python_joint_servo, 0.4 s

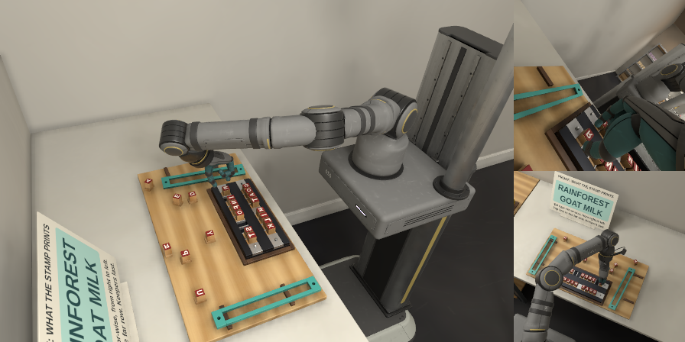R joints -22 76 -67 58 39 110 136, 476 -93 79, -7 1 -100, -98 -19 6, 16, tips 13 19 104, 13 59 105, 5 36 62. Torso joints 581. Base. Camera 732 646 754, -34 -70 -63, -92 40 5
arm.servo_j([-0.387, 1.323, -1.173, 1.012, 0.680, 1.925, 2.367])
arm.gripper.move(0.016)
arm.move_thumb(0.013, 0.019, 0.104)
arm.move_index(0.013, 0.059, 0.105)
arm.move_middle(0.005, 0.036, 0.062)
torso.move(0.581)
base.move(0.000, 0.000, 0.000)

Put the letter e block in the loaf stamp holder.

arm.servo_j([-0.588, 1.266, -1.185, 1.193, 0.451, 1.483, 1.797])
arm.gripper.move(0.015)
arm.move_thumb(0.013, 0.020, 0.105)
arm.move_index(0.013, 0.058, 0.105)
arm.move_middle(0.005, 0.037, 0.062)
